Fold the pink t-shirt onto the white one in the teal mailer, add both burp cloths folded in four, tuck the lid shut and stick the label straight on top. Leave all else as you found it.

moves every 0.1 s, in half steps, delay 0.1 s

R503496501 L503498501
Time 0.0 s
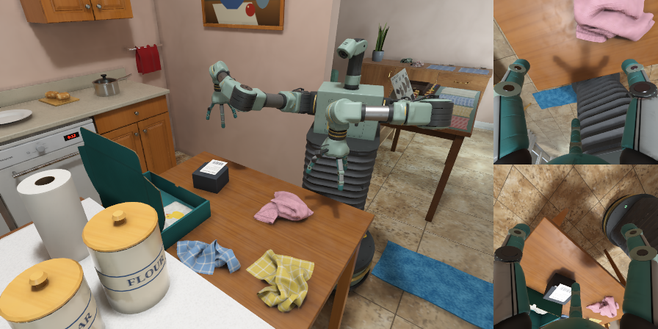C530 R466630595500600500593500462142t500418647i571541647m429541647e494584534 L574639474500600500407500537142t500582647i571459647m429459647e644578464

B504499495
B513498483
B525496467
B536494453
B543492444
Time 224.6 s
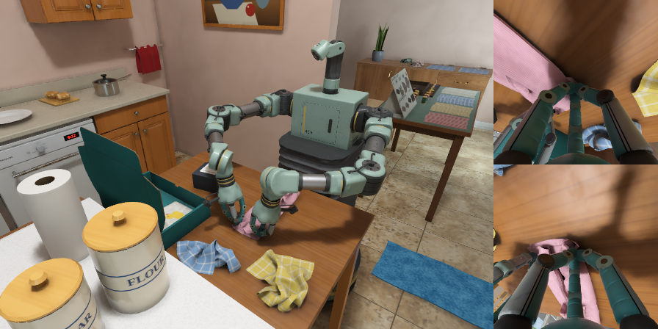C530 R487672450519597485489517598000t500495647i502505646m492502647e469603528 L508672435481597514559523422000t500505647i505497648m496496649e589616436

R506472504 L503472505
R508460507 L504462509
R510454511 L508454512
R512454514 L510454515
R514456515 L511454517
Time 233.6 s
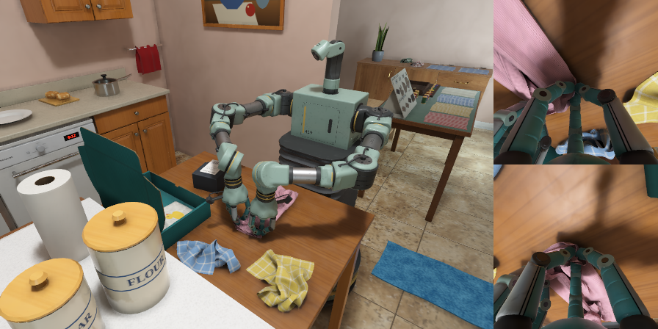C530 R489671451508600494513505599002t500491646i504505647m490506645e474599523 L509671436493600506579509439001t500506647i509495647m492494647e583613438

R506466508496500496500 L504466509
R510466511496500496500 L505464511504500504500
R511466513 L508466512504500504500
R511468513497500495500e490500512 L509468513504500504500
R511474513e492500511 L509474513
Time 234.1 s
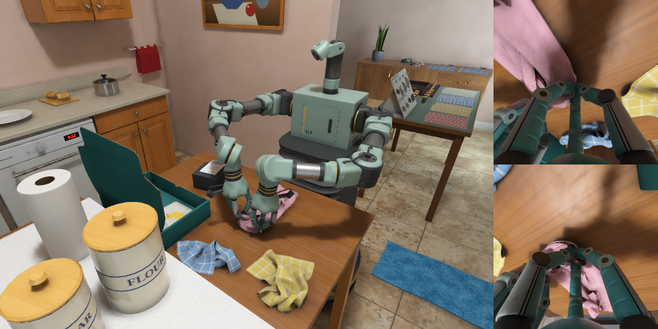C530 R490665452511599492513507599002t500491646i504505647m490506645e472597526 L509665438490599508578513439001t500506647i509495647m492494647e586610437

R508480512498502496500 L508480512502500504500
L506488508
hold
hold
hold
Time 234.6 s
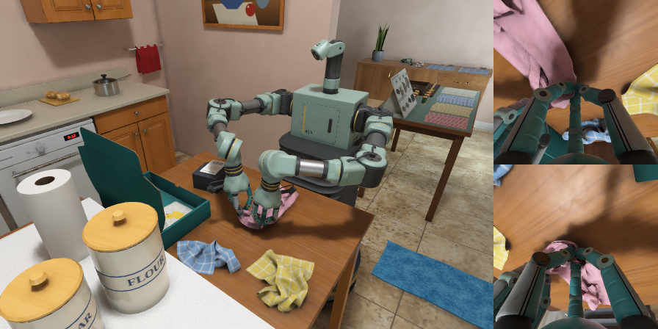C530 R491662453512599491514508599002t500491646i504505647m490506645e470596528 L510662439488599509578515440001t500506647i509495647m492494647e588609435

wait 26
R506488508 L505488506
R511478513 L508478512
R518464522 L514464520
R521454529 L521454528
R527450536 L526450534
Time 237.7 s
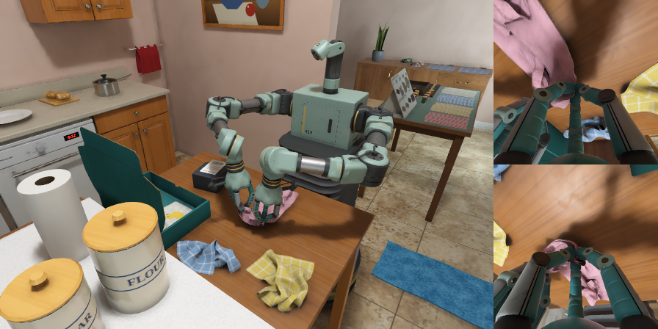C530 R493659455512599491514507599002t500491646i504505647m490506645e469594529 L512659441488599509578515440001t500506647i509495647m492494647e589608435

R530450541 L528450538
R533454544498500501500 L531456540498500501500
R534458546496500502500 L535458543497500504500
R538464548495500503500 L537464546496500504500
R539466550494500505500 L538466548496500504500e521500492
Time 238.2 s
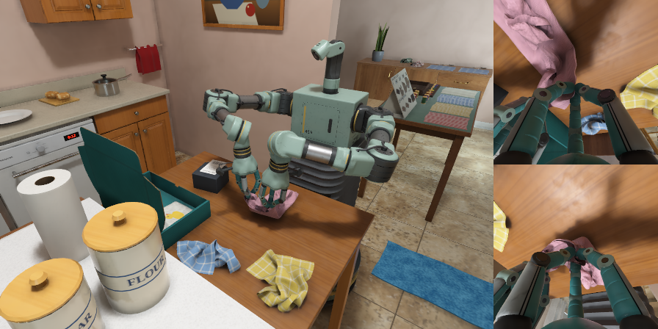C530 R499650463512599489514509599002t500491646i504505647m490506645e467588535 L518650449487599508578515439001t500506647i508495647m492494647e593603433

R539470550494500505500 L539468552496500504500e517502494
R539472552494500505500 L540474554496498504500e515502495
R540480554494500505500 L542482553494498505500e520496495
R541488555494500505500 L540488554493500504500e513502496
R541498555494500505500 L543496555493500504500e513506496
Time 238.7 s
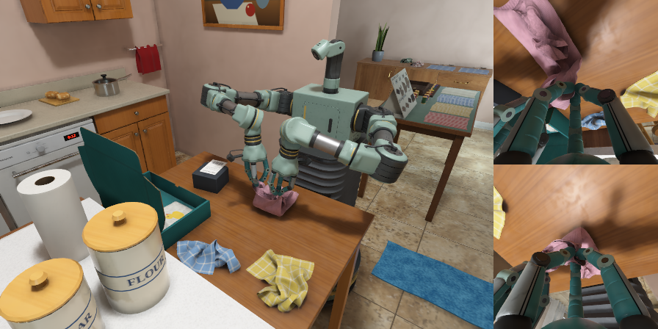C530 R507645473508598484514515598002t500491646i504505647m490506645e464584541 L525645459483598504578516439001t500506647i508495647m492494647e598603431

R541502555493500504500 L541502555494500505500e512508496
R540514554493500504500 L543514555494498505500e509516496
R542520553494500505500 L542520553494500505500
R541524551494500505500 L539522550492500506500
R539530550494502505500 L539530550492500506500
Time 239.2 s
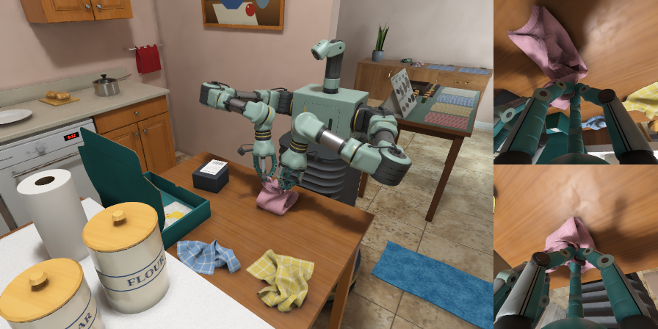C530 R515647484504598479513520597002t500491646i504505647m490506645e462583544 L534647469479598498578515439001t500506647i508495647m492494647e601604430

R538534548492502506500 L538536548492500506500
R534538546492502506500 L534538546494500505500
R532544542492500506500 L532542542494500505500
R528546538493500504500 L528546538494500505500
R523542529495500503500 L524542530
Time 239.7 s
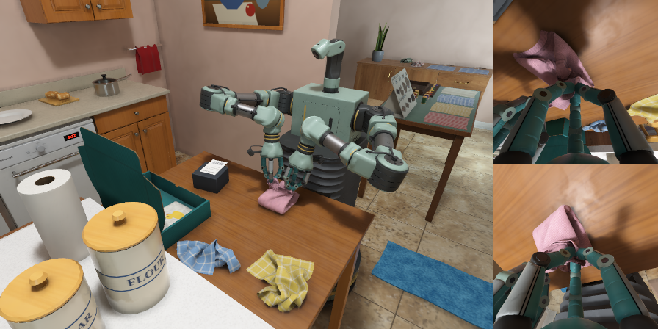C530 R522655493499597474513526596002t500491646i504505647m490506645e462586543 L540655478475597493577515438001t500506647i508495647m492494647e600610431

R518534522495500503500 L518534522495498503500
R512520514 L512520514
R506510508 L506508508498500501500
hold
hold
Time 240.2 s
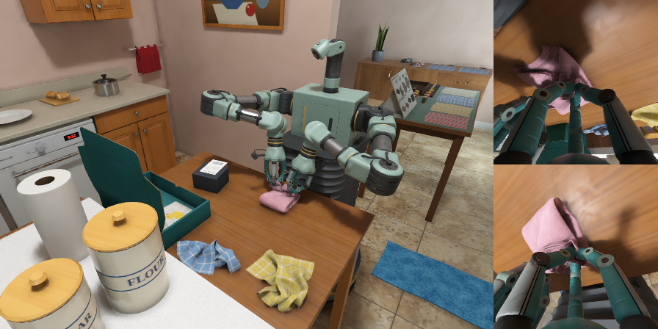C530 R524661496498596471513529595002t500491646i504505647m490505645e463591540 L543661482474596490577515438001t500506647i508495647m492494647e599614431

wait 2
R501500502 L501502502
R504506503 L504508503
R505512506502500499500 L504514504
R506516508 L505516506502500499500
R506516508 L505516506
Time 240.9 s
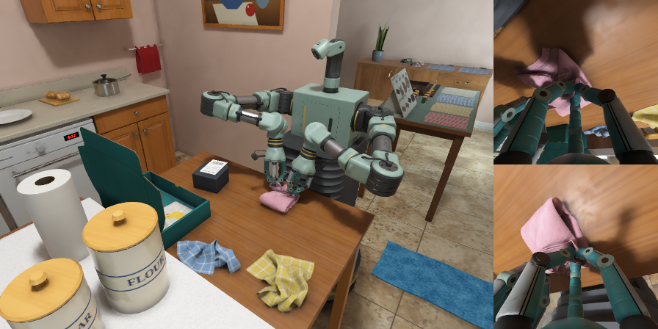C530 R524662496498596472513528595002t500491646i504505647m490505645e463592540 L543662482474596491577515438001t500506647i508495647m492494647e599615431

R505514506502500499500 L505512506
L504508504
hold
hold
R501498502
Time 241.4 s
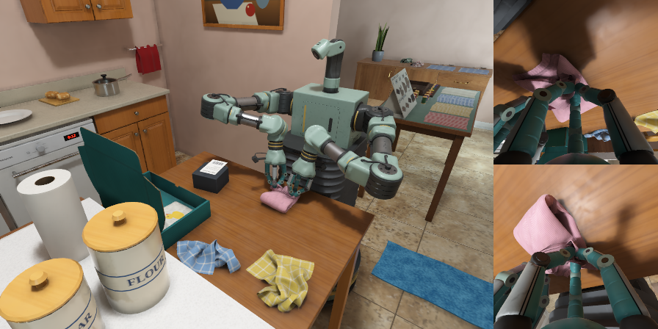C530 R525665497499596473513527595002t500491646i504505647m490505645e463594539 L544665482474596492577515438001t500506647i508495647m492494647e599617432

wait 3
Rt500526482i470480470m529484476 Lt500473480i467519470m533520469
Rt500510492i487490486m514492490 Lt500491491i484510487m516511486
Rt500491499i509503498m495503500 Lt500512498i506497498m494498497
Rt500483501i518508500m488507502 Lt500519500i514492500m486492500
Rt500482502i519510501m486509503 Lt500520501i516490501m484490500
Rt500489501i514507502 Lt500512502i512492502m487492502
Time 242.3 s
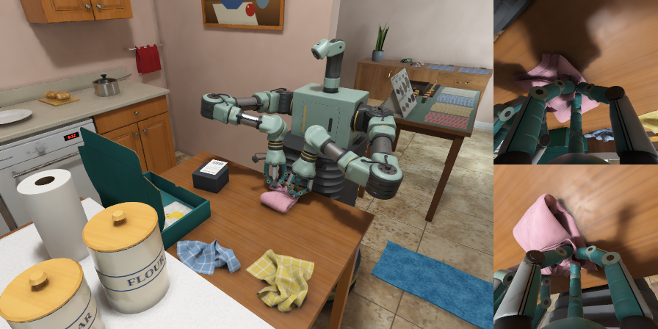C530 R525665497499596473513527595014t500483645i511507645m486508645e463594539 L544665482474596492577515438013t500516645i513493645m488493645e600617432

Rt500497500i505503501m496503501 Lt500503501i504497501m495497501
Rt500501500 Lt500499500
Ri499500500m501499500 Lm501501500
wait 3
R504498503 L502498504502500499500
R505498506502500499500 L505498506504500498500
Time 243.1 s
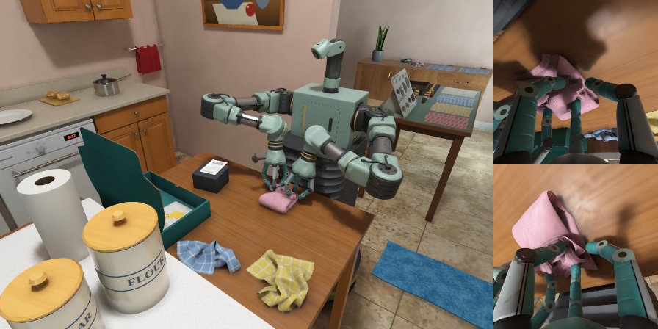C530 R525665497499596473513527595036t500474647i523514647m478513647e463594539 L544665482474596492577515438036t500526646i523487647m477487647e600617432

R508500512504500496500 L510498511505500497500
R511500517505498493500 L514500515507500496500
R513498521507498492500 L518498518511500495500
R514496524509498491500 L519496520513502494500
R512492523509500491500 L518490518513502494500
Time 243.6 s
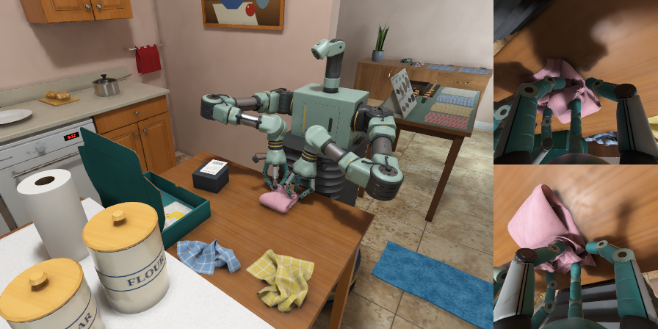C530 R527665500502597475513524596036t500474647i523514647m478513647e462595540 L546665484476597495577516439036t500526646i523487647m477487647e600619432

R510484520509500491500 L514484515508502494500
R505478515 L512478510506500495500
R502474508504498496500 L509474504
R500472504 L507472501504500498500
R501470502504500498500 L506472499
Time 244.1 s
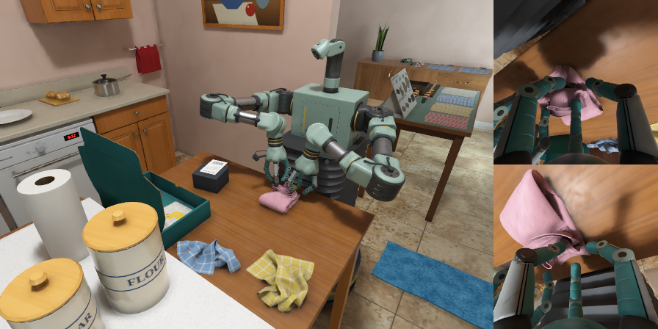C530 R528662503507598480514518597036t500474647i523514647m478513647e461595542 L549662487480598502577517439036t500526646i523487647m477487647e601619431

R498470501 L504472498502500499500
R498470501502500499500 L503470496502500499500
R496474502 L502474495
R498478501 L500478496
R497484499 L501484497
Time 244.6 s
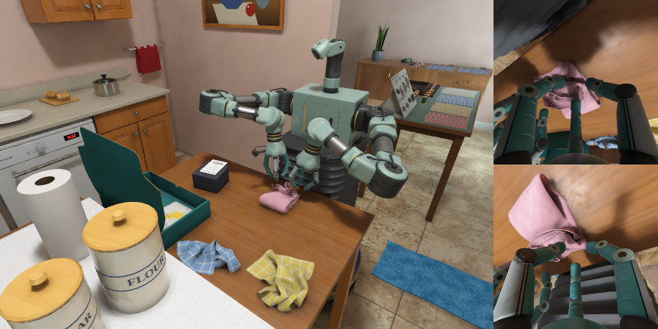C530 R528657503508598482514517598036t500474647i523514647m478513647e460591544 L549657486481598503578517439036t500526646i523487647m477487647e602615431

hold
hold
hold
hold
R498496496503498501500t500492500i507504500m493504500 L508492489501506497500
R493494490504494500500t500490500i508504500m491505500 L519488475500514496500
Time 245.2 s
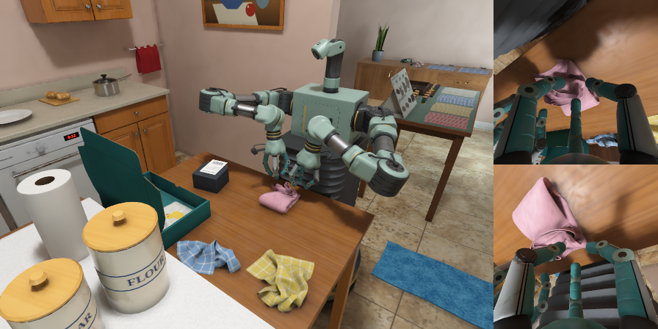C530 R527655503508598482514517598036t500474647i523514647m478513647e460590545 L549655486481598503578517439036t500526646i523487647m477487647e602614431

R487492479507490501500i507504500 L531480455498524492500
R484490472510488502500 L542476441497532490500
R481490467510486502500 L547472429496538488500
R482490464511484504500 L549474424496540488500
R482492464510482502500 L549476424497540490500
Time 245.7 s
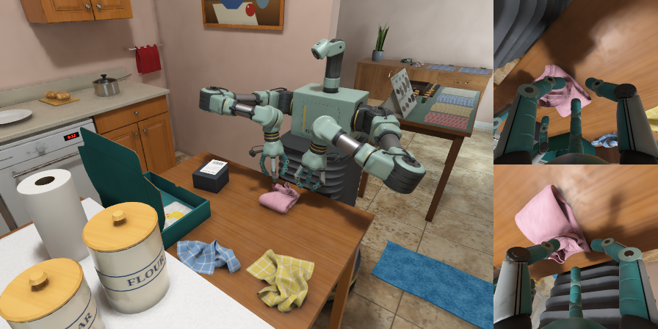C530 R524654499509599488507511599056t500464647i531518647m469518647e461588544 L555652477487599505567513427036t500526646i523487647m477487647e613609428

R485494465509482504500 L546478426496540491500
R489498465506480504500 L543480429496540493500
R491500464503480505500 L539482431495540494500
R493502463503478505500 L539484431496540496500
R495502464503478505500 L538484432494542496500
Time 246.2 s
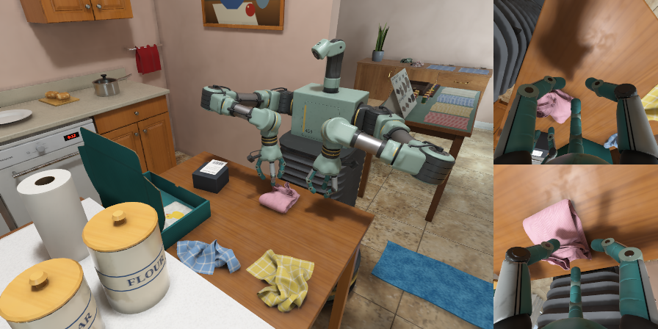C530 R521654491508600495494506600056t500464647i531518647m469518647e464586540 L564648461494600505545507411036t500526646i523487647m477487647e629601427

R497502463503478505500 L538484432495542498500
R499504462501478506500 L538484432495542498500
R500506460501476506500 L537486430495542498500
R502508459501476506500 L534488429494542496500
R504510458501476506500 L534490429494542496500
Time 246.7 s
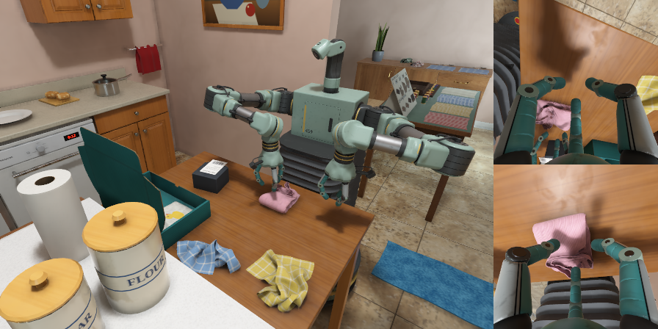C530 R520655483504600498478503598056t500464647i531518647m469518647e468584533 L572645446497600503517504401036t500526646i523487647m477487647e641596428

R506512459503478505500 L532490430496540496500
R506510463503482505500 L529492441496534497500
R506508472502486504500 L521492453496528497500
R504504485 L512494474
L505496488
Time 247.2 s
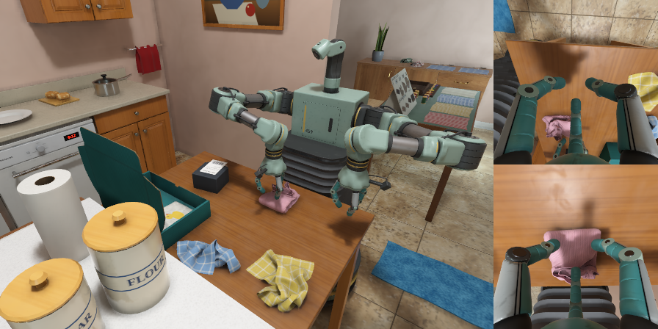C530 R521657475501600500464500593056t500464647i531518647m469518647e474584526 L578644432500600501490501400036t500526646i523487647m477487647e648592430

R500498500498498501500
hold
hold
R499502498
R497508495
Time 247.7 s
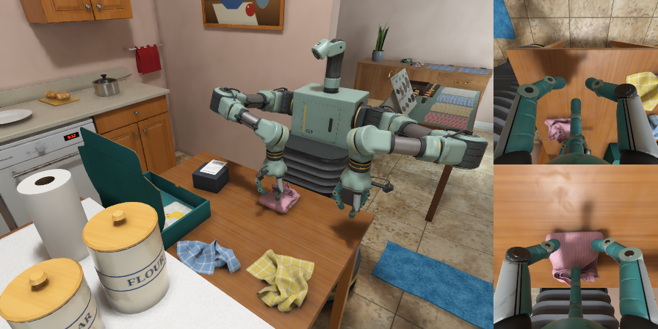C530 R521658474500600500462500592056t500464647i531518647m469518647e475584525 L579644431500600500487500401036t500526646i523487647m477487647e649592430

R496516491
R494522487
R494528487
R496530491
R496532497
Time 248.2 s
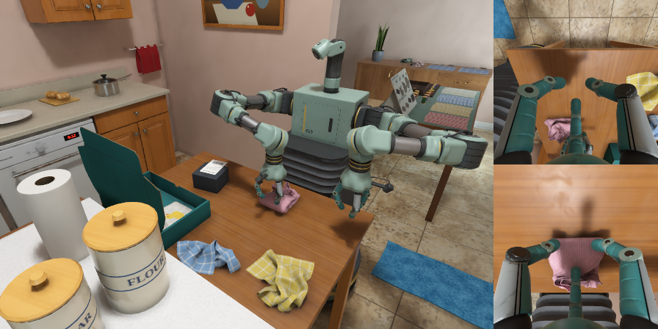C530 R521661471500600500462500592056t500464647i531518647m469518647e476587523 L579644431500600500487500401036t500526646i523487647m477487647e649592430

R498534501
R499534503
R499534503
R499528503
R501524502
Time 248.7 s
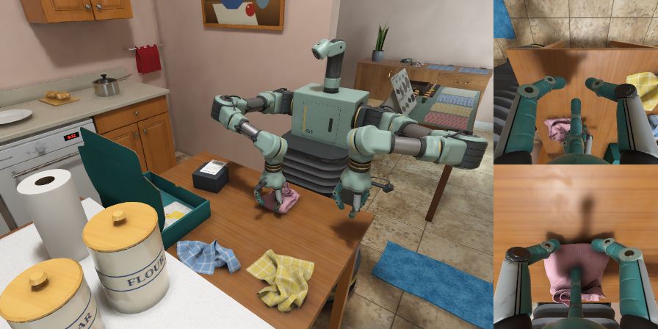C530 R520668471500600500462500592056t500464647i531518647m469518647e475592522 L579644431500600500487500401036t500526646i523487647m477487647e649592430

hold
R499512503m499501501
Rm498501502
hold
hold
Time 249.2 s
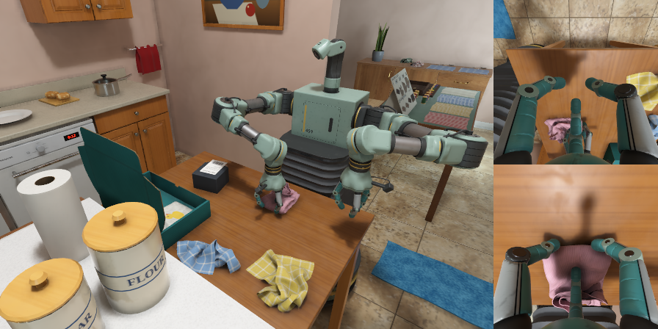C530 R520670471501600501462500592055t500464647i531518647m470518645e476593522 L579644431500600500487500401036t500526646i523487647m477487647e648592430

Rm497501503
hold
Rt500505500i495497500m501499502
R499510503m502498502
Rt500505500m502498501
R500510504t500505500i495497500m499500501
R500510504t500505500i495497500m498501501
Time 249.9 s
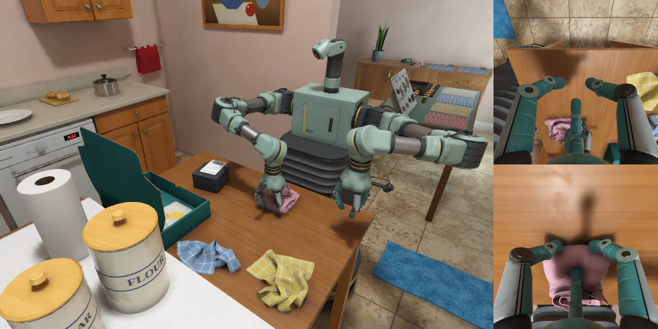C530 R521670471501600501462500592047t500469647i527516647m472517645e476593522 L579644431500600500487500401036t500526646i523487647m477487647e648592430

R500510504t500505500i495497500
Rt500505500i495497500m497501502
R501508506t500505500i495497500
Rt500505500i495497500
R501508506t500506499i495497499
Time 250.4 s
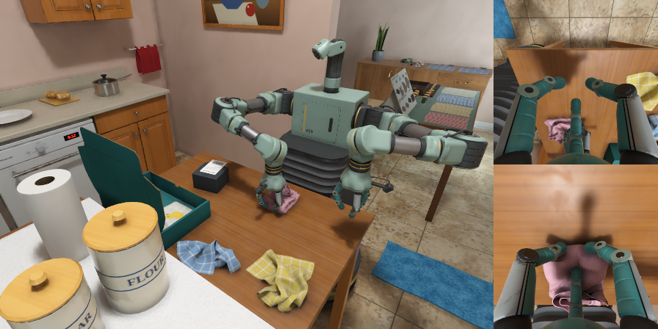C530 R521671471501600501462500592037t500476647i520512647m472517644e475593522 L579644431500600500487500401036t500526646i523487647m477487647e648592430

R501510506t500506499i494497499
Rt500505500i495497499
R501510506t500504500i495497500
R501508506t500504500i495497500
R502508508t500505500i495497500
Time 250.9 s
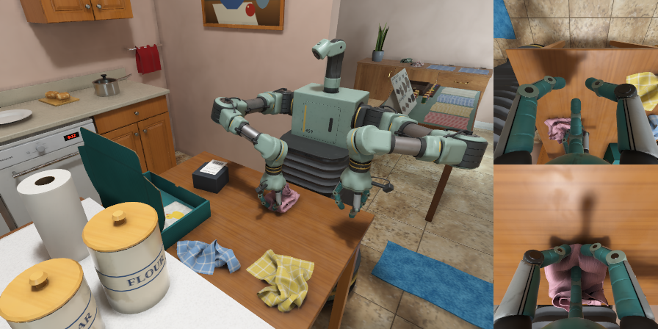C530 R521671472501600500462500592027t500483647i515508647m473516644e475593522 L579644431500600500487500401036t500526646i523487647m477487647e648592430

Rt500505500i494497499
Rt500506500i494496499
R504510507t500506500i493496499
Rt500507499i493496499
Ri496498498
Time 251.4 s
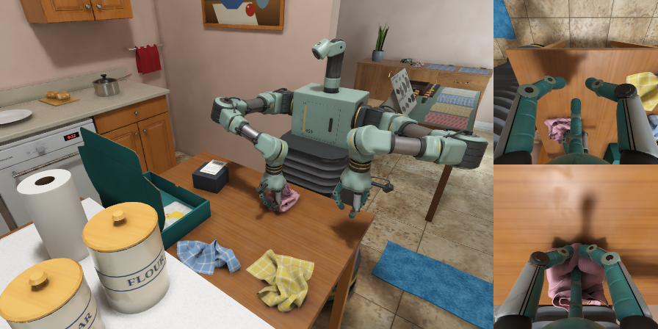C530 R521671472501600500462500592020t500488648i511506648m474516644e475593522 L579644431500600500487500401036t500526646i523487647m477487647e649592430

R502510508t500515492i482489488m510493498
Rt500525484i469481475m524485490
Rt500531477i462476463m532480481
Rm526484483
Rt500529479m521487486
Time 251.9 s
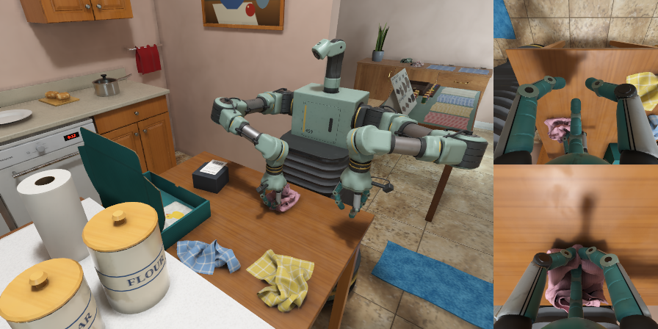C530 R522671472500600500462500592006t500493646i507508647m486509641e475593522 L579644431500600500487500401036t500526646i523487647m477487647e649592430

Ri464475465
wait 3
R501498506
R503490505
R503478505
R503468505
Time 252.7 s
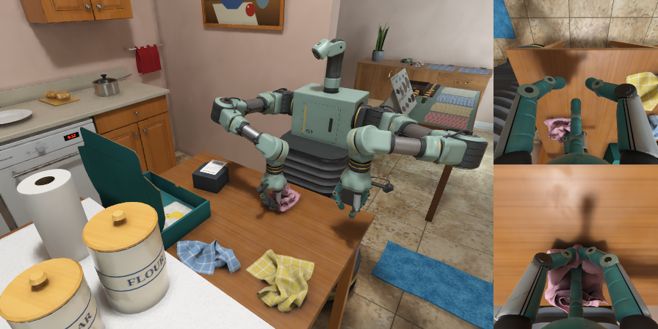C530 R522671472500600500462500592006t500494646i507508647m487509641e475593522 L579644431500600500487500401036t500526646i523487647m477487647e649592430

R504460507498500501500
R504456507496500502500t500529479i464475464
R504454509495500503500
R504456509494500505500
R505456511494500505500
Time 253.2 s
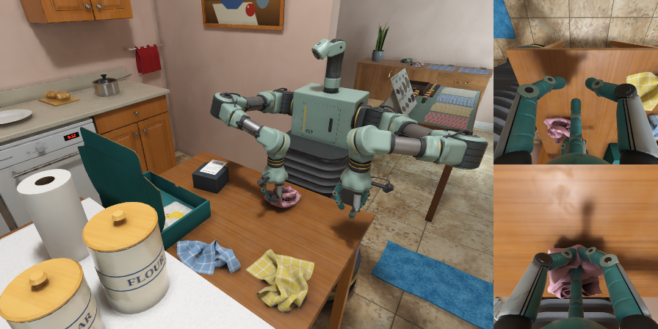C530 R522664473499600498462501592005t500494646i506508647m487509641e475588523 L579644431500600500487500401036t500526646i523487647m477487647e649592430

R506458513492500506500
R506462513
R505470511496500504500
hold
R502490504498500501500
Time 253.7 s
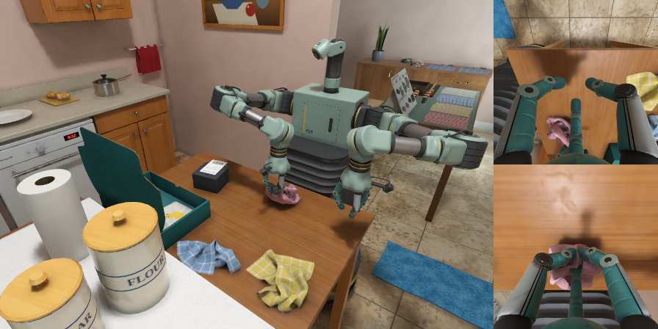C530 R523656475495600494462504592005t500494646i506509647m487509641e476582525 L579644431500600500487500401036t500526646i523487647m477487647e649592430

hold
hold
hold
hold
R505482511498500501500
R509464518
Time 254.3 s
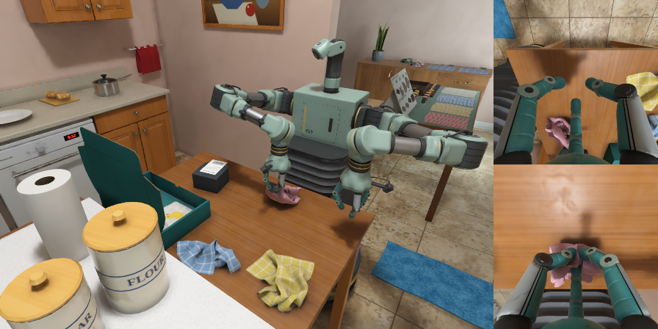C530 R524655475495600493462504592005t500494646i506509647m487509641e476581525 L579644431500600500487500401036t500526646i523487647m477487647e649592430

R514438529495500503500
R516418532496500504500
R515402530494500505500
R507394523492502506500
R490394516492502506500
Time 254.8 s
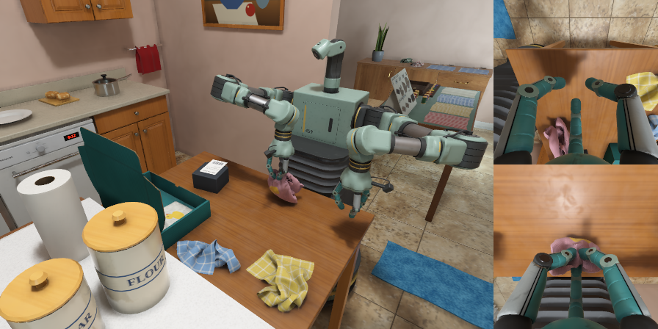C530 R526641480492599490461506592005t500494646i506509647m487509641e477573528 L579644431500600500487500401036t500526646i523487647m477487647e649592430

R472396512490500507500e502444553
R453404508490500507500
R438412506490500507500
R422426505488500508500
R411444505487500511500
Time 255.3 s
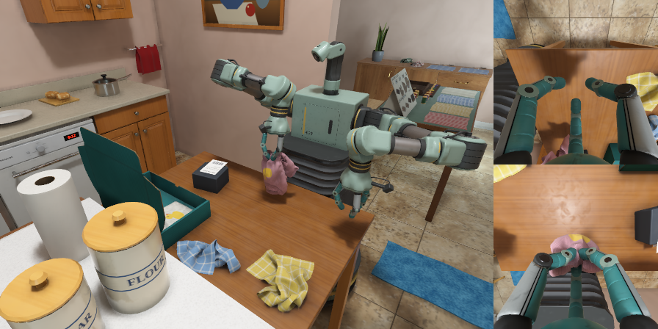C530 R519622481487598483461511592005t500494646i506509647m487508641e477561539 L579644431500600500487500401036t500526646i523487647m477487647e648593430

R402460500486500512500
R397470496486500512500m521487486
R394476490486500512500
R394480488486500512500
R394484486487500511500
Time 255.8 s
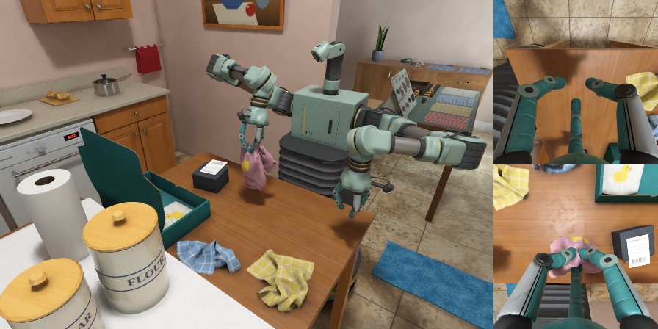C530 R498614480480595474460517590005t500494646i506509647m487508640e471558552 L579644431500600500487500401036t500526646i523487647m477487647e648593430

R395486483487500511500
R394488481487500511500
R395490479487500509500
R396492476487500509500
R395494474487500509500
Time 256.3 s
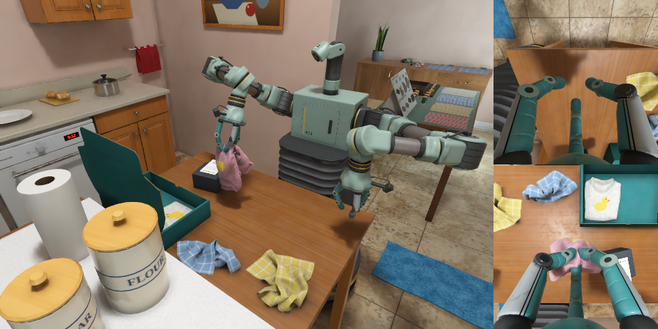C530 R476612475474590466459522589005t500494646i506509647m487508640e466562560 L579644431500600500487500401036t500526646i523487647m477487647e649593430

R396496471487500511500
R397498469487500511500
R400500465486502512500
R401500463486502512500
R403502459486500512500
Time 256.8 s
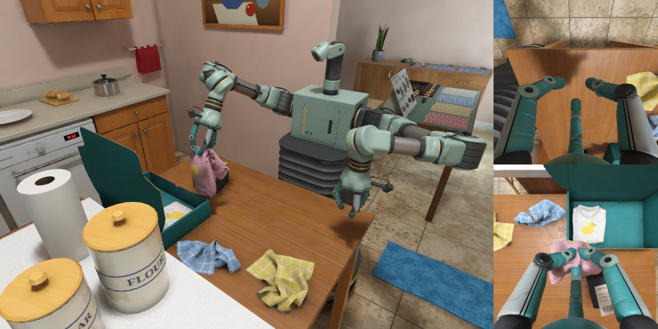C530 R455612468468585458457526587005t500494646i506509647m487508640e462567562 L579644431500600500487500401036t500526646i523487647m477487647e649593430

R404504456487500511500
R407506453487500511500
R409508452487500509500
R410510449485500510500
R412512450487500509500
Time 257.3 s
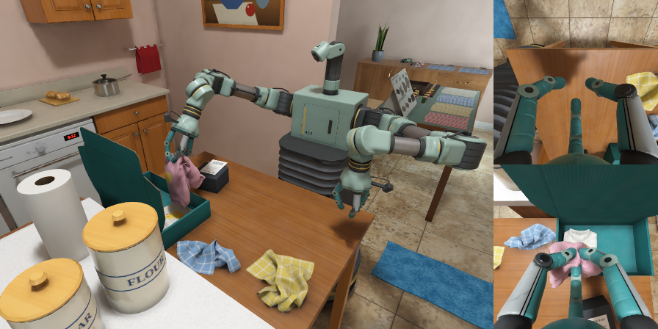C530 R435613458463579451456531584005t500494646i506509647m488508640e460573558 L579644431500600500487500401036t500526646i523487647m477487647e649593430

R426510454487500511500
R442508464i464474464
R467504479494500505500
R484500490
hold
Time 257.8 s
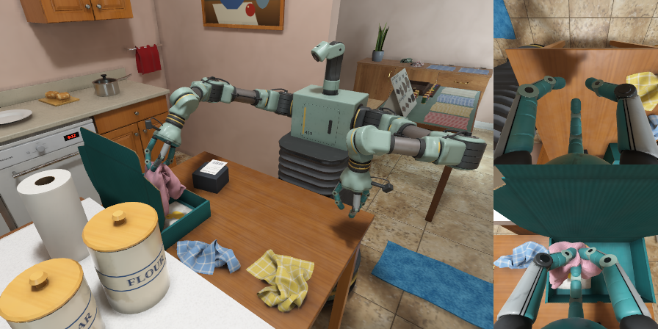C530 R422615450459574447454534582005t500494646i506508648m488508640e461580551 L579644431500600500487500401036t500526646i523487647m477487647e649593430

hold
R502496504498500501500
hold
R502498504
hold
hold
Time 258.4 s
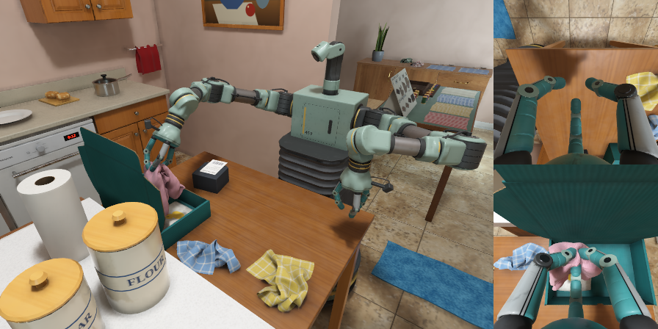C530 R421615450459573446454534582005t500494646i506508648m488508640e460580551 L579644431500600500487500401036t500526646i523487647m477487647e649593430

hold
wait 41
R498500496496500504500
R494504492490500507500
R490510485484500513500
R486514480477500516500
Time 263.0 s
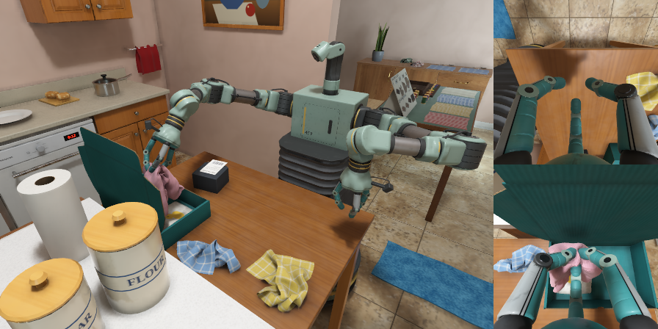C530 R421616449457571444453535581005t500494646i506508648m488508640e460581551 L579644431500600500487500401036t500526646i523487647m477487647e649593430

R484520477474500520500
R485524479472500521500
R487530478474500520500
R487538479474500520500
R488546481476500519500
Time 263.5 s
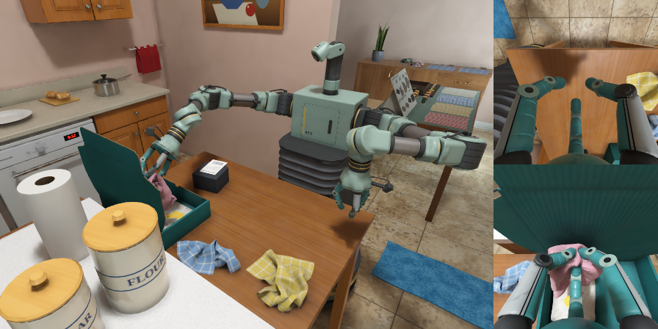C530 R417621443448554433448542574004t500494646i506508648m488508640e457589553 L579644431500600500487500401036t500526646i523487647m477487647e649593430

R490550485477500516500
R493544490480500514500
R496534496485500510500
R497520499
R500508500
